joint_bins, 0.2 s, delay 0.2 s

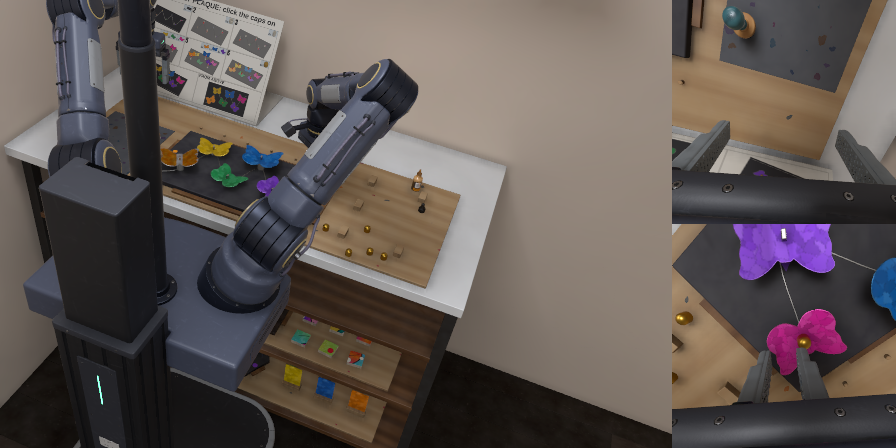R joints 9 37 27 101 -43 59 77, 465 -146 932, 0 0 -100, 58 81 0, 25. L joints 18 42 4 58 -23 75 1, 578 402 982, 0 0 -100, -18 98 0, 108. Torso joints 523. Base. Camera -795 -530 1905, 74 18 -65, 34 -93 13

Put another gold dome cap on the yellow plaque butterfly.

156 113 131 140 130 121 105 65 128 128 128 128 128 128 128 251 128 128 128 128
